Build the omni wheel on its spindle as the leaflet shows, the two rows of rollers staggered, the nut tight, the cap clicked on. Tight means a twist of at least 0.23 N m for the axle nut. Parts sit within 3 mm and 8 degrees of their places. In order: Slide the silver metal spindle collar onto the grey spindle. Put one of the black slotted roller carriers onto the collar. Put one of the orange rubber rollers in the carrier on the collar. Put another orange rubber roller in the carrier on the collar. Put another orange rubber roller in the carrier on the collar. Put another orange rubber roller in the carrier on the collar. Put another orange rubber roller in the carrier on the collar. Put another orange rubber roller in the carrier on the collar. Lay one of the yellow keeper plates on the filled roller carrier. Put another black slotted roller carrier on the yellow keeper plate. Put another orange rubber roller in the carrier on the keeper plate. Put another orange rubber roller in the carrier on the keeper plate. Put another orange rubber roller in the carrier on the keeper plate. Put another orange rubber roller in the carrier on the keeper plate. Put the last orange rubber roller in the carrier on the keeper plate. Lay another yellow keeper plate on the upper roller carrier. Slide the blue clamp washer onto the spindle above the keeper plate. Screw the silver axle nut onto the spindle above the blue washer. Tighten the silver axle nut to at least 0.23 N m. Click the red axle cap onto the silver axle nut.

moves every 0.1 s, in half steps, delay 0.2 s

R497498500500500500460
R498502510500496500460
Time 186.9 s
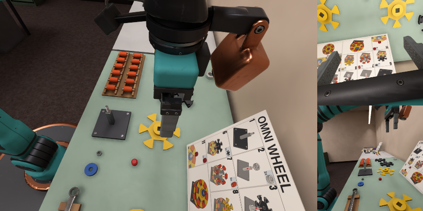C553 R504560296500600500502500600110

R498510523499492502471
R500524549500482503500
R503538576499474504500
R507550598500466507500
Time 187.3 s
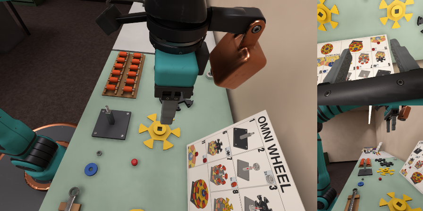C553 R504561298499600500499500600068

R510560615499460509500
R514566622499456509500
R516568624499454509500
R521568624499452509500
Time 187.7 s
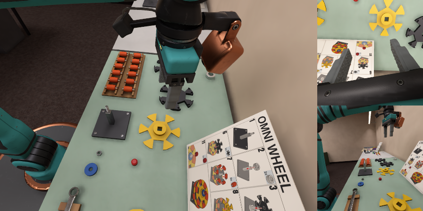C553 R505568310496600499484500599068

R523568624498452510500
R528570624496452509500
R530570621496454509500
R534570619497454508500
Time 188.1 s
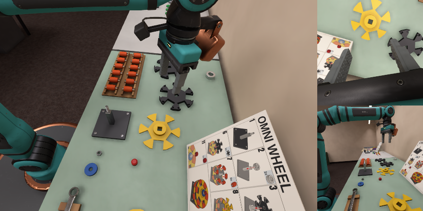C553 R510581333491599495455501590068

R537570618495452507500
R542570617495452507500
R543570616493452507500
R549572612493452507500
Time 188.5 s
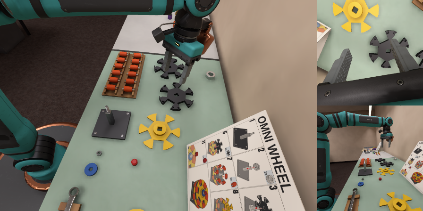C553 R515592352488599489434501575068

R551570612494452505500
R557570611494452505500
R558570609494454505500
R563570605492454504500
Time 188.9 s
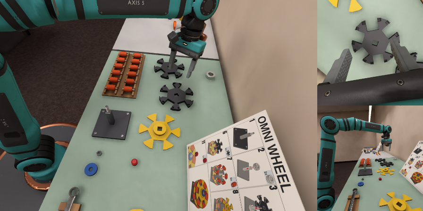C553 R524604370489598482416500554068

R566570605492454504500
R570568603492452501500
R573568602492452501500
R575568599492452501500
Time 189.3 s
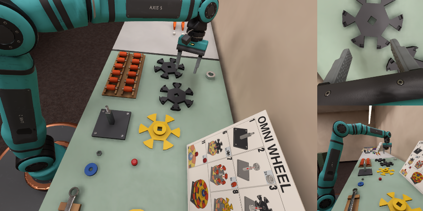C553 R534616387491596474405500531068

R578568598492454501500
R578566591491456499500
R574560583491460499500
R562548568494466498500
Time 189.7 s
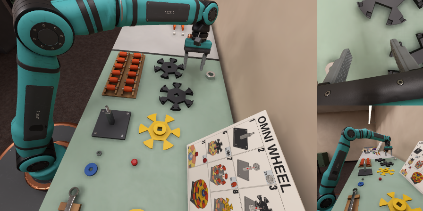C553 R547627404498595468400499505068

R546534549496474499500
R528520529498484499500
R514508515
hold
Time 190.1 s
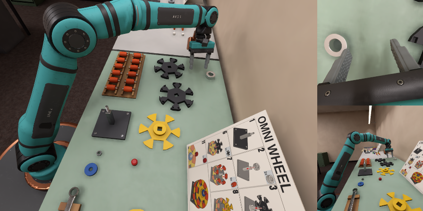C553 R557635415504593465401499487068

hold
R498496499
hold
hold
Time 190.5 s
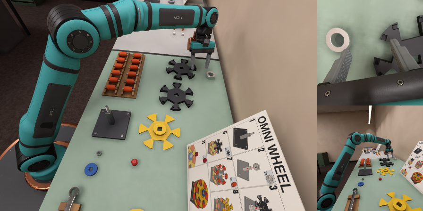C553 R558636416505593465401500485068

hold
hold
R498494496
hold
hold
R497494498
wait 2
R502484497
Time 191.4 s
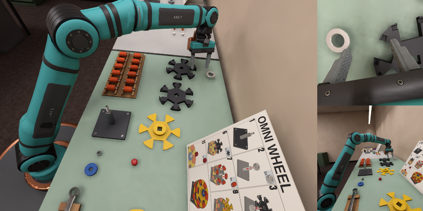C553 R558636416505593465401500485068

R509476494500502500500
R530476489500510500500
R553488483500518500500
R574506481500524500500
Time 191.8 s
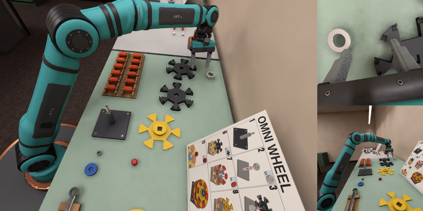C553 R558634415505593465401500485068

R581522478500524500500
R564538481498520499500
R542548485
R519546494
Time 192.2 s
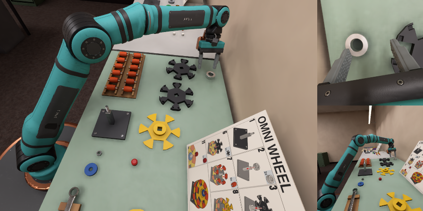C553 R568634413501593464400500496068

R507536497500502500500
R501522498
hold
hold
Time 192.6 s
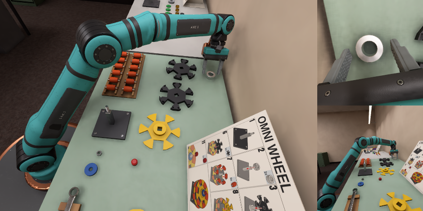C553 R574641412499593464400500501068

hold
R497496498501500498460
R497496498501500498460
R498496499501500498460
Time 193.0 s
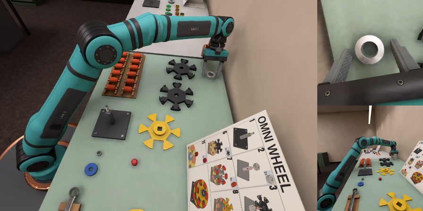C553 R574643412499593464400500501068

R498496499500500500490
R498488499500500500490
R498472499500500500490
R492448494500504500500
R479424485500508500500
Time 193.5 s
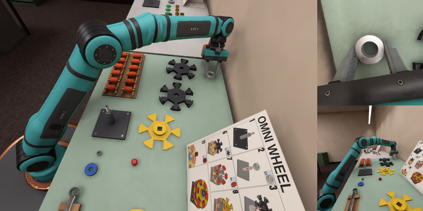C553 R574643412499593464400500501045

R456416469500516500500
R428424450500526500500
R403440432500536500500
R387456424500542500500
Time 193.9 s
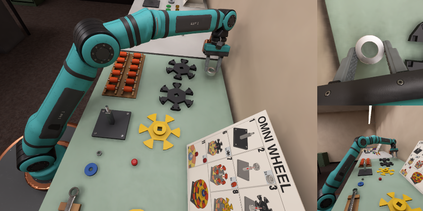C553 R571634410498593464400500505045

R382466420500546500500
R380472421500546500500
R378474420500546500500
R378474420500546500500
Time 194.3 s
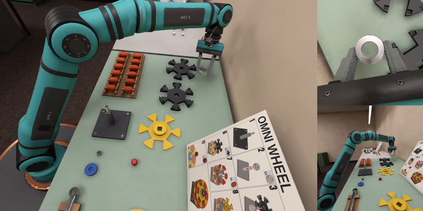C553 R558626400492593465403500523045

R379472418502546501500
R381472419500546503500
R381472419500546503500
R380474421500546500500
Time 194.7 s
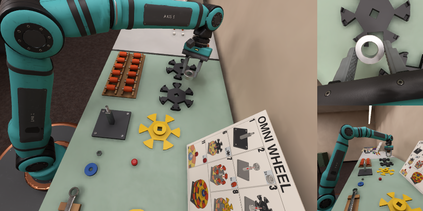C553 R536622386483593469413501550045

R381474419500546500500
R380474421500546500500
R380474421500546500500
R380474421500546500500
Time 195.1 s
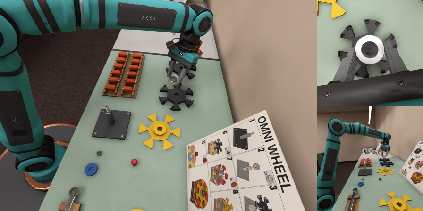C553 R517618374475593475429500570045

R381474422500546500500
R382474420500546500500
R382474420499544502500
R382474420499544502500
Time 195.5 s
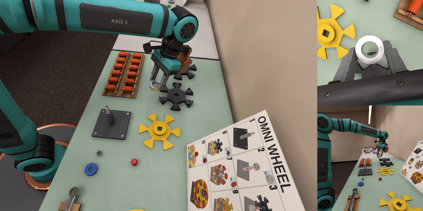C553 R498615361470594482449500586045

R381474422499544502500
R383474423500546500500
R388474426500544500500
R396476432500540500500
